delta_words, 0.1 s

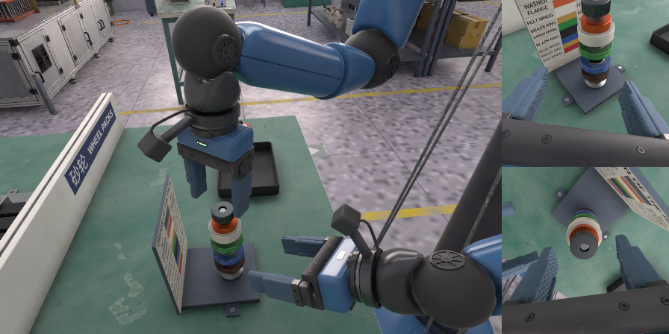R -62 325 345, -4 100 -3, -85 -2 53, 69. L 19 402 280, -80 40 45, 56 22 80, 85. Camera 531, -3 62 79, 100 4 0

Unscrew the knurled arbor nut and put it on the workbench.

R up 1 cw 10 L left 2 down 6 away 7 tipaway 8 tipright 2
